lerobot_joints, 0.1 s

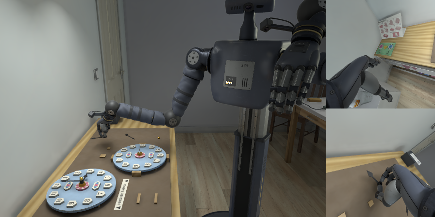R joints 14 15 41 88 -28 -85 58, 391 -635 70, 8 -1 -100, -22 -98 0, 3, tips 18 34 106, 19 59 108, 6 44 65, -10 42 57, -22 41 52. L joints 89 64 -55 122 76 -98 52, 476 268 456, 0 0 -100, -100 0 0, 96, tips 15 12 123, 21 -106 124, 4 -106 125, -12 -107 122, -28 -104 102. Torso joints 807. Base. Camera 1042 403 607, -71 -64 -30, -66 75 -2
{"right_j1.pos": 14.3, "right_j2.pos": 15.2, "right_j3.pos": 40.7, "right_j4.pos": 87.5, "right_j5.pos": -27.6, "right_j6.pos": -85.1, "right_j7.pos": 58.2, "right_grip.pos": 3, "right_thumb_x.pos": 18.1, "right_thumb_y.pos": 33.5, "right_thumb_z.pos": 105.8, "right_index_x.pos": 18.6, "right_index_y.pos": 58.7, "right_index_z.pos": 107.8, "right_middle_x.pos": 6.4, "right_middle_y.pos": 44.3, "right_middle_z.pos": 64.7, "right_ring_x.pos": -9.7, "right_ring_y.pos": 41.7, "right_ring_z.pos": 57.4, "right_little_x.pos": -21.6, "right_little_y.pos": 40.9, "right_little_z.pos": 52.0, "left_j1.pos": 88.7, "left_j2.pos": 63.5, "left_j3.pos": -54.6, "left_j4.pos": 121.6, "left_j5.pos": 76.3, "left_j6.pos": -98.4, "left_j7.pos": 51.9, "left_grip.pos": 100, "left_thumb_x.pos": 15.1, "left_thumb_y.pos": 12.0, "left_thumb_z.pos": 123.1, "left_index_x.pos": 21.1, "left_index_y.pos": -105.7, "left_index_z.pos": 124.2, "left_middle_x.pos": 4.0, "left_middle_y.pos": -106.2, "left_middle_z.pos": 125.3, "left_ring_x.pos": -12.5, "left_ring_y.pos": -106.9, "left_ring_z.pos": 121.5, "left_little_x.pos": -28.1, "left_little_y.pos": -104.4, "left_little_z.pos": 102.2, "t1.pos": 807.0, "forward.pos": 0.0, "left.pos": 0.0, "turn_left.pos": 0.0}

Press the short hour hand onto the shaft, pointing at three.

{"right_j1.pos": 7.1, "right_j2.pos": 15.8, "right_j3.pos": 40.2, "right_j4.pos": 96.5, "right_j5.pos": -15.4, "right_j6.pos": -82.5, "right_j7.pos": 44.9, "right_grip.pos": 0, "right_thumb_x.pos": 18.1, "right_thumb_y.pos": 35.1, "right_thumb_z.pos": 104.3, "right_index_x.pos": 19.2, "right_index_y.pos": 54.7, "right_index_z.pos": 105.7, "right_middle_x.pos": 6.4, "right_middle_y.pos": 44.5, "right_middle_z.pos": 65.3, "right_ring_x.pos": -10.2, "right_ring_y.pos": 42.2, "right_ring_z.pos": 57.3, "right_little_x.pos": -21.3, "right_little_y.pos": 41.0, "right_little_z.pos": 52.0, "left_j1.pos": 88.7, "left_j2.pos": 63.5, "left_j3.pos": -54.6, "left_j4.pos": 121.6, "left_j5.pos": 76.3, "left_j6.pos": -98.4, "left_j7.pos": 52.0, "left_grip.pos": 100, "left_thumb_x.pos": 15.1, "left_thumb_y.pos": 12.0, "left_thumb_z.pos": 123.1, "left_index_x.pos": 21.1, "left_index_y.pos": -105.7, "left_index_z.pos": 124.2, "left_middle_x.pos": 4.0, "left_middle_y.pos": -106.2, "left_middle_z.pos": 125.3, "left_ring_x.pos": -12.5, "left_ring_y.pos": -106.9, "left_ring_z.pos": 121.5, "left_little_x.pos": -28.1, "left_little_y.pos": -104.4, "left_little_z.pos": 102.2, "t1.pos": 807.0, "forward.pos": 0.0, "left.pos": -0.1, "turn_left.pos": 0.0}
